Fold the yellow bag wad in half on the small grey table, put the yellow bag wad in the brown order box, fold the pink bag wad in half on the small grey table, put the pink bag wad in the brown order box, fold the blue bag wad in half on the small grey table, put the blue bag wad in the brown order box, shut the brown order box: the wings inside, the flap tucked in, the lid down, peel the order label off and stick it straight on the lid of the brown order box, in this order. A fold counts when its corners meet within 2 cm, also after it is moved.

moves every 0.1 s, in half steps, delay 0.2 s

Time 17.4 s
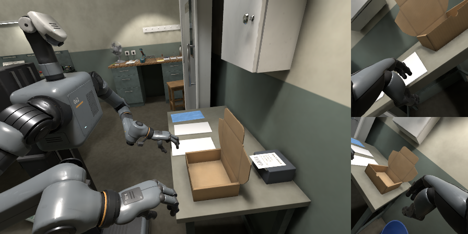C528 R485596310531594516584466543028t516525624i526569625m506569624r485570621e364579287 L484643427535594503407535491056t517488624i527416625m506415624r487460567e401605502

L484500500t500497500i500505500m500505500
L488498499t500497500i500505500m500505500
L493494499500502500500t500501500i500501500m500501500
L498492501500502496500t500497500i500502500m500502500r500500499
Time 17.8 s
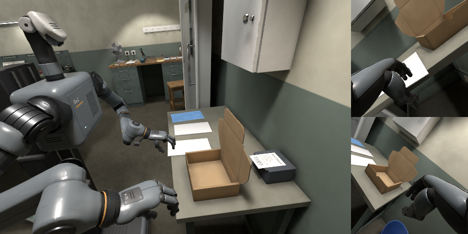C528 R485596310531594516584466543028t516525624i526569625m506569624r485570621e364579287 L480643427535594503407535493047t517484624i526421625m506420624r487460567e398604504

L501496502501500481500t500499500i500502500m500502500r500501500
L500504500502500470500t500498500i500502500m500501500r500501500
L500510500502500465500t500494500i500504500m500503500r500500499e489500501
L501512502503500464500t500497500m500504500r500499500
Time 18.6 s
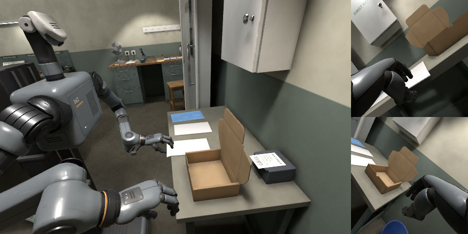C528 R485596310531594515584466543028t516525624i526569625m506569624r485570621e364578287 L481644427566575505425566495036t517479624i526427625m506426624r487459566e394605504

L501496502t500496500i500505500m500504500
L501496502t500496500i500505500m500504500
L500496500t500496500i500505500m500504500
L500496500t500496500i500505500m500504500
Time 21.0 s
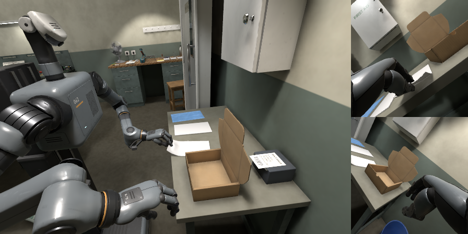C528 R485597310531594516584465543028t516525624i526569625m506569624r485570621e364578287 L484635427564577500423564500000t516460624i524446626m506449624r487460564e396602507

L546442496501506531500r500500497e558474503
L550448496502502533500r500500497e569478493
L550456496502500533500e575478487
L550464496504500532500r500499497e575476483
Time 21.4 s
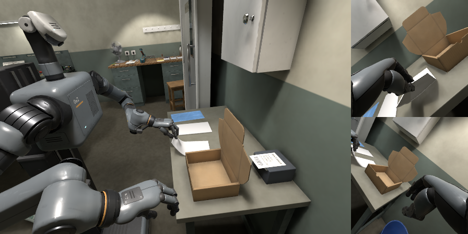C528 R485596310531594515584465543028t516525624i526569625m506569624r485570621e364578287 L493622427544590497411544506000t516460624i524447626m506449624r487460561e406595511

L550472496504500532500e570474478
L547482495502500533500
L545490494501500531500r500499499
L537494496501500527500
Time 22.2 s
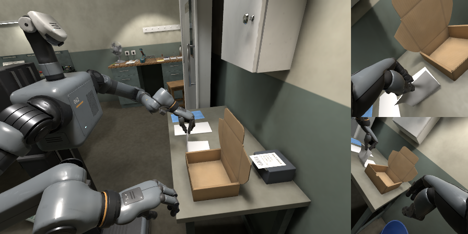C528 R485597310531594515584466543028t516525624i526569625m506569624r485570621e364578287 L510614425504600500400504508000t516460624i524447626m506449624r486458556e432586502

hold
hold
L520512499499500507500
L542524498500498513500
L561534495501498520500
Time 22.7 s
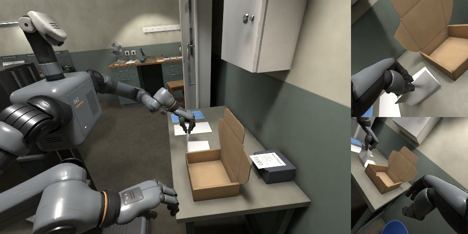C528 R485597310531594516584466543028t516525624i526569625m506569624r485570621e364578287 L510614425503600500400503508000t516460624i524447626m506449624r486457557e433586501

L569542493502498524500
L567548494502498524500
L561554495502500524500
L550560496501500522500
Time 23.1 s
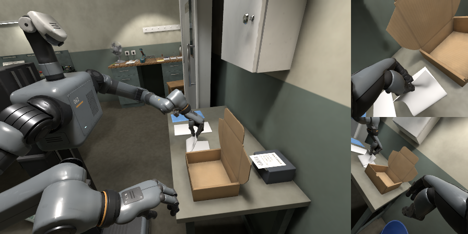C528 R485596310531594515584466543028t516525624i526569625m506569624r485570621e364578287 L522621424489599501401489506000t516460624i524447626m506449624r486457557e441584492

L544560497501500520500
L538550498501500515500
L529534498501500511500
L515518499500500504500
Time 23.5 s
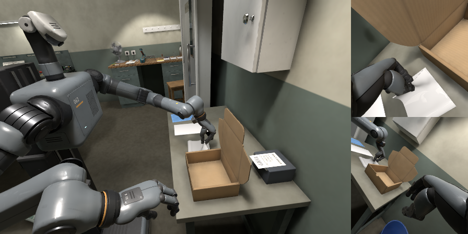C528 R485596310531594515584466543028t516525624i526569625m506569624r485570621e364578287 L533634423471596502405471506000t516460624i524447626m506449624r486457557e450581478

hold
hold
hold
hold
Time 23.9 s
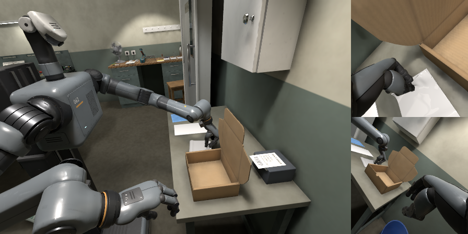C528 R485597310531594516584466543028t516525624i526569625m506569624r485570621e364578287 L537638423466594502406466506000t516460624i524447626m506449624r486457557e453580471

Lt501491497i500505498m500501499r500501502
Lt501501499i501495501m500493500r500501505
Lt501509499i501490499m500488500r500503507
Lt501512499i501490499m500488500r500502508
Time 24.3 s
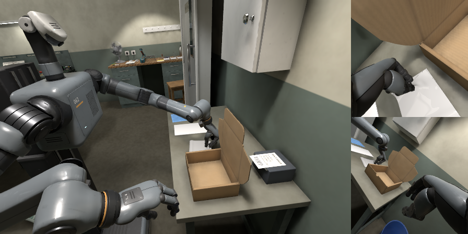C528 R485597310531594516584466543028t516525624i526569625m506569624r485570621e364578287 L537638423466594502406466506000t516460624i524446626m506448624r486458558e452580471

Li501489500r500501505
Lt500505500i500496499r500500503
Lm500500501
L501500502t500502500i500497499m500498500
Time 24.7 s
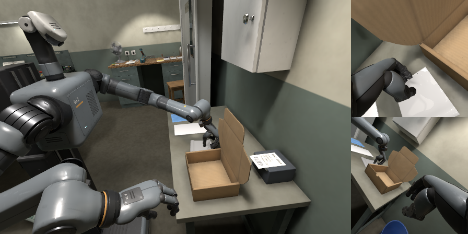C528 R485596310531594516584466543028t516525624i526569625m506569624r485570621e364578287 L537638423466594502406466506018t517470623i525436625m506436624r487460566e452580471

L504490500500504491500t500507500i501492500m500493500
L509476500499508480500t500511501i501489501m500488500
L498464501498508474500t500509500m500491500e482506551
L480456504497506470500e469512569
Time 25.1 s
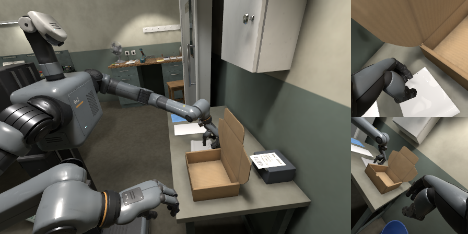C528 R485597310531594516584466543028t516525624i526569625m506569624r485570621e364578287 L538637423471596503405471508027t517474623i526431624m506432624r487460566e452580473

L447462508497504472500i500499500e452522580
L417472510496502480500e440528579
L404482511497500486500e437526572
L402488512499500489500e440518562
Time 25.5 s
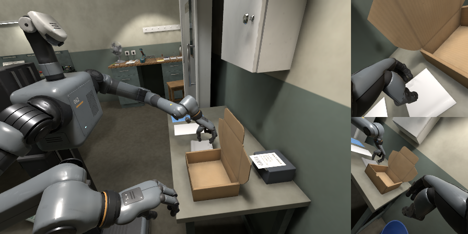C528 R485597310531594516584466543028t516525624i526569625m506569624r485570621e364579287 L531629424491600501401491512040t517481623i526425625m506425624r487460566e445583486

L419492509499500494500
L443496508500500496500
L471498504
L489500501
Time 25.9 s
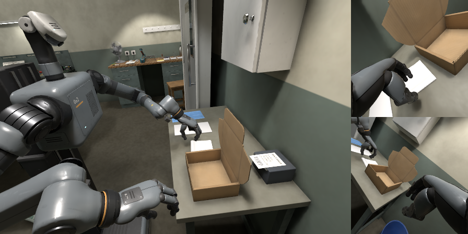C528 R485596310531594516584465543028t516525624i526569625m506569624r485570621e364579287 L512626426500600500401500512040t517481623i526425625m506425624r487460566e432587500

hold
hold
L509522495500496500500
L516542492500494500500
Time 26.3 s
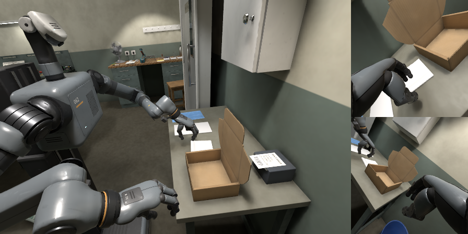C528 R485597310531594516584466543028t516525624i526569625m506569624r485570621e364579287 L509626426500600500401500513040t517481623i526425625m506425624r487460566e430588502

L518550491500494500500
L516548492500494500500
L510540497
L499528498
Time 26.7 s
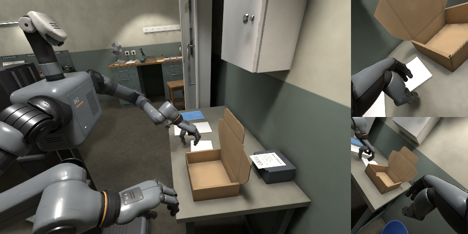C528 R485597310531594515584466543028t516525624i526569625m506569624r485570621e364579287 L513635425500600500400500508040t517481623i526425625m506425624r487460566e430591499

L487514498500498500500
L476504497500496500500
L460502497500494500500
L448502496500494500500e477508512
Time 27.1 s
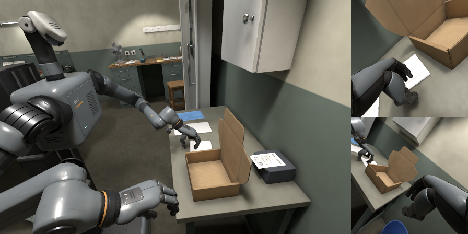C528 R485596310531594515584466543028t516525624i526569625m506569624r485570621e364579287 L512639424500600500400500506040t517481623i526425625m506425624r487460566e430593497

L440502494500492500500e475508513
L435502494501492502500
L435502494501492502500
L435502494501492502500
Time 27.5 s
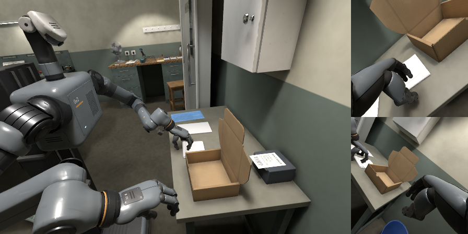C528 R485596310531594516584466543028t516525624i526569625m506569624r485570621e364578287 L500640423501600500400501501040t517481623i526425625m506425624r487460566e425595499

L438502495501492502500m500501501
L445502495501492502500
L455502497501494502500i500499499
L466502496500496500500
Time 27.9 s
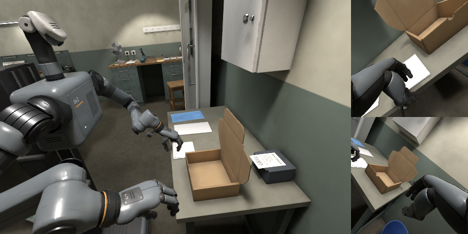C528 R485596310531594516584466543028t516525624i526569625m506569624r485570621e364578287 L486640422501600500400501495040t517481623i526425625m506425625r487460566e418599500

L478500498500498491500e489502506
L491498500501498481500e490498510
L496500502504500473500i500500501m500499500
L496506500503500467500i500501501
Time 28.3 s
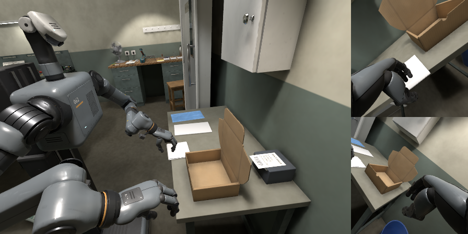C528 R485597310531594516584466543028t516525624i526569625m506569624r485570621e364579287 L480639421506600500400506492040t517482623i526424624m506426625r487460566e414601501

L495510498502500465500
L496510500503500464500t500499500i500502500m500501499
L498510501503500464500t500497500m500503499
L500510500503500464500t500498501i500503500e489504501
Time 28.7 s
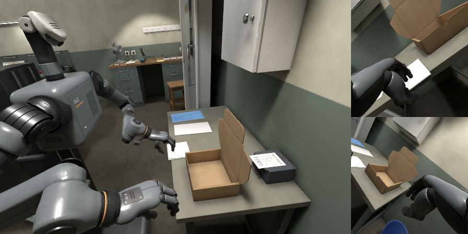C528 R485596310531594516584466543028t516525624i526569625m506569624r485570621e364579287 L480640421530595502405530493040t517482623i526425625m506425625r487460566e410602502

L502510499503500464500t500499500i500501500m500501500e495504498
L505508502503500462500t500495500i500504500m500502500r500500499e495506496
L505508502501500463500t500496500i500504500m500504500r500500501e498506492
L504506500503500467500t500497500i500502500m500501500r500500499
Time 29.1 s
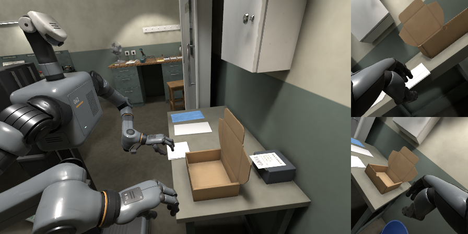C528 R485596310531594516584466543028t516525624i526569625m506569624r485570621e364579287 L481642421555583505417555494036t517479624i526427625m506427624r487460566e407603502

L504500498503500480500i500502500m500501500r500500501
L500498500t500496500i499505500m500504500
L498498501
L498496501t500496500i499506500m500505500
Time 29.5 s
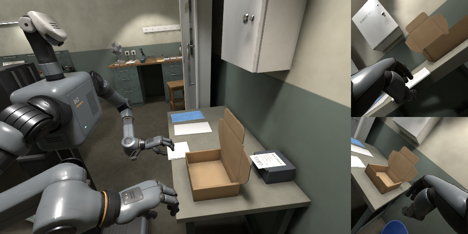C528 R485596310531594515584466543028t516525624i526569625m506569624r485570621e364578287 L483642421571571506430571495030t517476624i526431625m506429624r487460566e407604500

L498496501t500496500i499506500m500505500
L498496501t499496500i499506500m500504500
Lt499496500i499506500m500505500
L500498500t500496500i499506500m500505500
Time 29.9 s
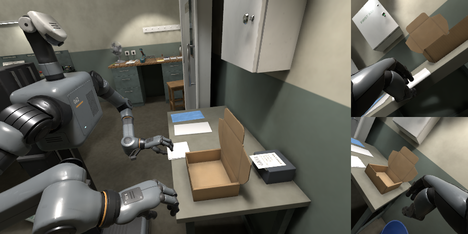C528 R485596310531594516584466543028t516525624i526569625m506569624r485570621e364578287 L482642421570571506429571495018t517471624i525438625m506436624r487460567e406604501

Lt500496500i499506499m500505500
Lt500495500i499507499m500505500
Lt500495500i499506500m500505500
Lt500495500i499506500m500505500
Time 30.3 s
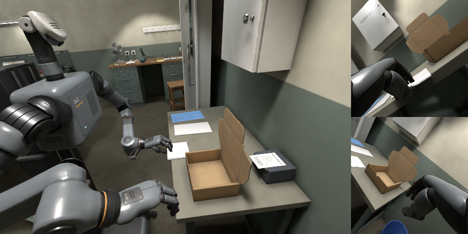C528 R485596310531594516584466543028t516525624i526569625m506569624r485570621e364578287 L482641421570571506429571495007t517467624i524445625m506442624r487460567e406604501

L498500501t500494500i499507499m500506500
Lt500492500i500504499m500506500
L500502500t500496499m500506499
Lt501492498i499506498m500504498
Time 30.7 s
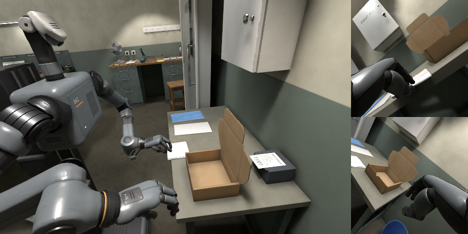C528 R485596310531594516584466543028t516525624i526569625m506569624r485570621e364578287 L482641421570571506429571495003t516466625i524447626m506446626r487460567e406604501

L502498499t501488496i499509497m500506497r500500498
L507476496t502483495i499511496m500508496r500500497
L513450495t502483495i499511496
L520424494r500500497e517488507
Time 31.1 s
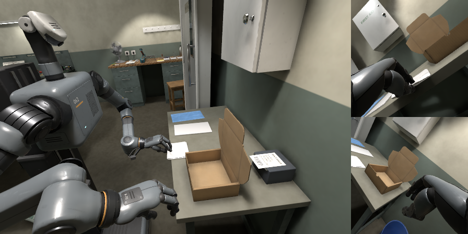C528 R485596310531594516584466543028t516525624i526569625m506569624r485570621e364578287 L482640421570571506429571495000t516464625i524447626m506447626r487460566e406604501

L523408492499500498500r500500497e526486506
L532406487499502498500r500500497e532486501
L543410486500504500500r500500497e537486496
L556416481500508500500r500500497e545482494
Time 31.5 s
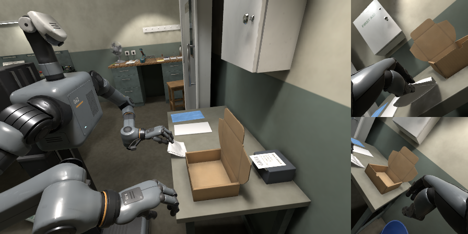C528 R485597310531594516584466543028t516525624i526569625m506569624r485570621e364578287 L487623419571571505430571495000t516463625i524447626m506448626r487460562e410602502

L566424476500512500500e552478491
L573432468500514500500r500499497e557478483
L578444459499514498500e559478475
L575458442499514498500e562482460
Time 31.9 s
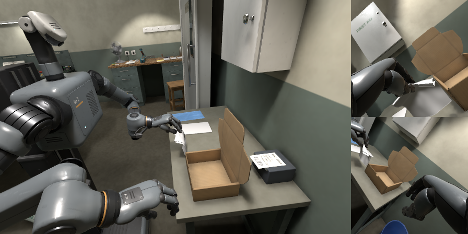C528 R485596310531594515584466543028t516525624i526569625m506569624r485570621e364578287 L500605414570571500429570500000t516463625i524447626m506448626r487460559e420598500

L570474427500514500500r500499499e561488445
L560488413500512500500e555492434
L552498406499512498500r500499499e549492426
L548504407499512498500e544492425
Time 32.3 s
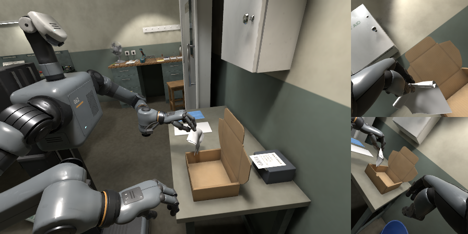C528 R485596310531594515584466543028t516525624i526569625m506569624r485570621e364579287 L516597400570571493429570507000t516463625i524447626m506448626r487458557e433594491

L547506409498510501500r500499500e539490425
L537504426498508501500e530488437
L525504446500506500500e519490456
L513504473500504500500
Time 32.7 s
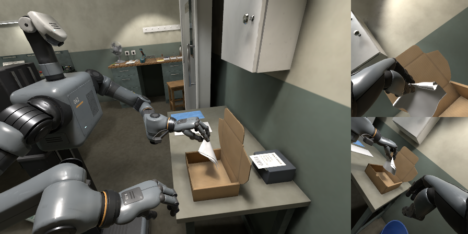C528 R485597310531594515584466543028t516525624i526569625m506569624r485570621e364579287 L526597382570571488430571512000t516463625i524447626m506448625r486457556e444592475

L502502492
hold
hold
L505522497
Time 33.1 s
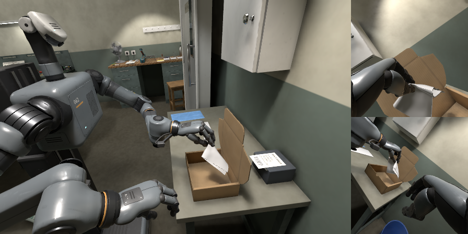C528 R485596310531594516584466543028t516525624i526569625m506569624r485570621e364579287 L529598374569571486430570514000t516463625i524447626m506448625r486457557e446591468

L512544493
L511562492
L508570494e491512487
L500568496501500502500e491510491
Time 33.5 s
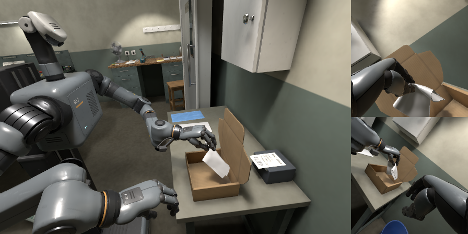C528 R485596310531594516584466543028t516525624i526569625m506569624r485570621e364579287 L531604373569571486431571514000t516463625i524447626m506448625r486457557e446592467

L492562498501500506500
L483552498502502517500
L477542499504500525500
L474534498507500530500
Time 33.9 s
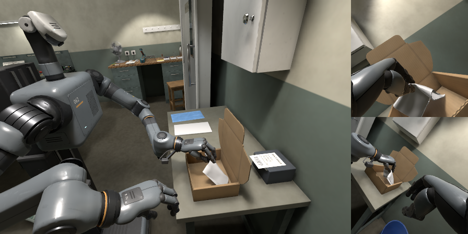C528 R485597310531594515584466543028t516525624i526569625m506569624r485570621e364578287 L530619372566574487428568515000t516463625i524447626m506448625r486457557e443595464

L476532497506500533500
L478530496506500533500e505496493
L480528497506500533500
L485522497505500527500t502491497i500505498m500502498r500501502
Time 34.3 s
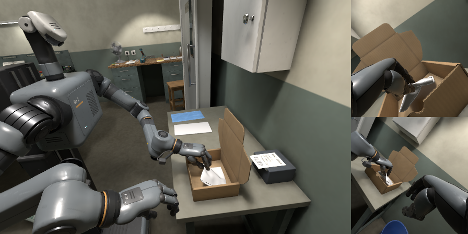C528 R485597310531594516584466543028t516525624i526569625m506569624r485570621e364578287 L524627372548587490414549517000t516463625i524447626m506448625r486457557e442597463

L487518498504500520500t501501499i501494500m500493499r500502506
L493510499t501509499i501488500m500486500r500501507
L498502501502500504500t501511499i501487500m500487499r500501505
Li501489500m500491500r500501505
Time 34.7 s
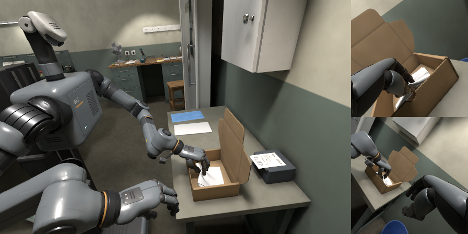C528 R485597310531594516584466543028t516525624i526569625m506569624r485570621e364579287 L521632372532595493407532519000t516463624i524446626m506446625r487458559e443596461

Lt500504500i500496499
Li500500499m500500501
L500494500502500508500t500504500i500498499m500497500
L500488500503500519500t500503500
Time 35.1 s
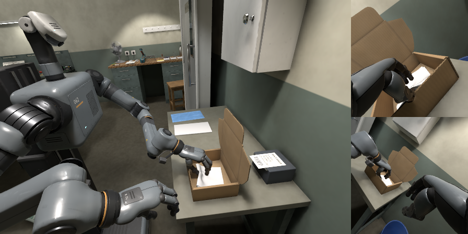C528 R485597310531594516584466543028t516525624i526569625m506569624r485570621e364579287 L520632372530595494407531519023t517473623i525434625m506434625r487460566e443596461

L497468499504500520500
L496450502502500517500
L495436516501496506500e516480512
L493434538500490496500e507488530
